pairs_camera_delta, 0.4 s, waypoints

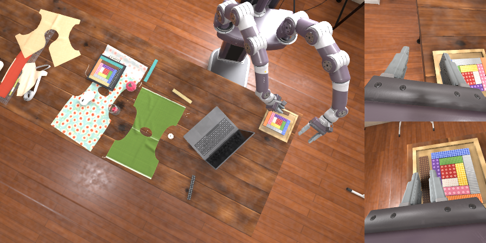R 610 -73 1314, 72 40 57, -40 91 -13, 20. L 731 91 1263, -50 68 54, -77 -63 9, 62. Base. Camera 2226, -1 -15 -99

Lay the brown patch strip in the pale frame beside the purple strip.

R: position x=+37 y=+13 z=+14 rotation rx=-0.4 ry=+0.7 rz=+1.4 grip=-20 | L: position x=+0 y=+0 z=+0 rotation rx=+0.0 ry=+0.0 rz=+0.0
